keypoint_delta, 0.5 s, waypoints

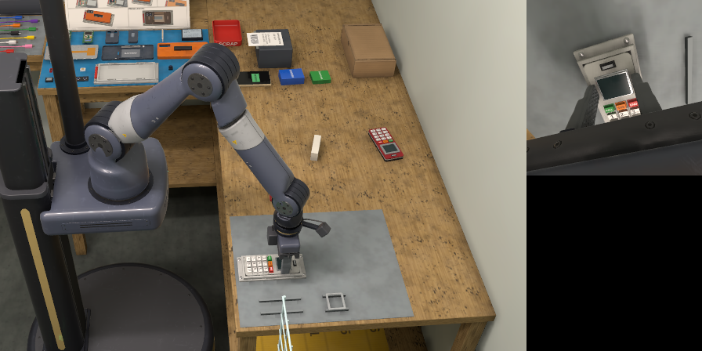R 109 1381 1128, -1 100 1, 11 1 -99, 45. Base. Camera 1410, 3 70 72, 100 -4 0

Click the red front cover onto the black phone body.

R500483508497499504504499496 B500500500
